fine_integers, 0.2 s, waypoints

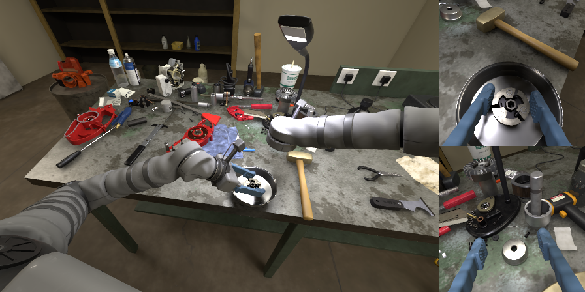R 730 -33 87, 84 -11 -53, -13 -99 0, 80. L 469 41 41, 45 -61 -66, -81 -59 0, 54. Camera 98 28 532, 69 25 -68, 34 -94 0
72998,-3255,8712,26940,-1774,14876,7997,46928,4130,4113,22820,-11632,10421,5384

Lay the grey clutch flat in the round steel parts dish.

72988,-3253,8712,26958,-1777,14846,7997,46882,4118,3460,22832,-11637,10422,4397
